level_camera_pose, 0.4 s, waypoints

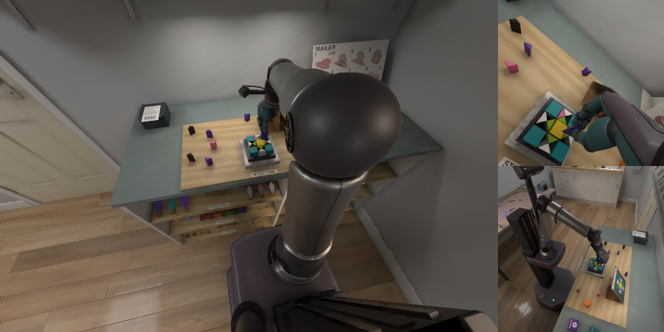R 61 458 512, 5 96 -26, -21 27 94, 3, tips 15 37 124, 24 54 126, 7 56 125, -10 43 56, -22 42 51. Base. Head -12 54. Camera 1418, 0 81 58, 100 0 0
R515614378505596474479527594003t500500500i500500500m500500500r500500500l500500500 B500500500 E500500

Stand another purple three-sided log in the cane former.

R519615374506596472481528594000t502512496i498493498m499494498l501499500
